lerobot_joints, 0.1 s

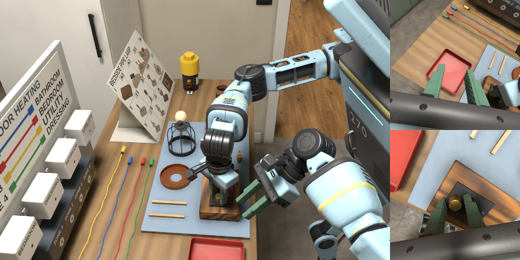R joints 100 5 -84 70 79 -92 -146, 535 10 88, 0 0 -100, 50 -87 0, 30. L joints 108 45 -79 129 -130 95 84, 506 178 240, 71 6 -71, 8 -100 0, 35. Torso joints 462. Base. Camera 680 700 927, -10 -76 -64, -99 16 -4
{"right_j1.pos": 100.3, "right_j2.pos": 5.4, "right_j3.pos": -83.6, "right_j4.pos": 70.4, "right_j5.pos": 79.3, "right_j6.pos": -92.1, "right_j7.pos": -145.5, "right_grip.pos": 28, "left_j1.pos": 108.2, "left_j2.pos": 44.7, "left_j3.pos": -79.2, "left_j4.pos": 129.0, "left_j5.pos": -129.8, "left_j6.pos": 95.3, "left_j7.pos": 83.8, "left_grip.pos": 32, "t1.pos": 461.8, "forward.pos": 0.0, "left.pos": 0.0, "turn_left.pos": 0.0}

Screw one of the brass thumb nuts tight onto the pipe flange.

{"right_j1.pos": 100.2, "right_j2.pos": 5.3, "right_j3.pos": -83.5, "right_j4.pos": 70.3, "right_j5.pos": 79.2, "right_j6.pos": -92.2, "right_j7.pos": -144.7, "right_grip.pos": 28, "left_j1.pos": 108.2, "left_j2.pos": 44.7, "left_j3.pos": -79.2, "left_j4.pos": 129.0, "left_j5.pos": -129.8, "left_j6.pos": 95.3, "left_j7.pos": 83.8, "left_grip.pos": 32, "t1.pos": 461.8, "forward.pos": 0.0, "left.pos": 0.1, "turn_left.pos": 0.0}
